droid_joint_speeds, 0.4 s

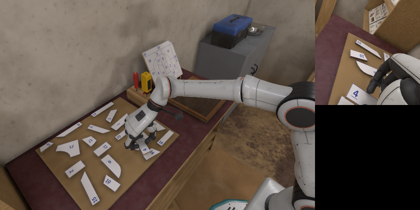R joints -13 24 87 21 68 -101, 633 264 71, 0 0 -100, 22 98 0, 15, tips 24 40 155, 25 89 157, 9 64 89, -14 60 80, -31 59 73. Torso joints 408. Base. Camera 240 537 744, 54 -51 -67, -68 -74 1

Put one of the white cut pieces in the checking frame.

[0.35, -0.30, 0.35, 0.06, -0.24, 0.30, 1.00, 0.000, 0.000, 0.000, 0.000, 0.000, 0.000, 0.000, 0.000, 0.000, 0.000, 0.000, 0.000, 0.000, 0.000, 0.000, 0.000, 0.000, 0.000, 0.000]
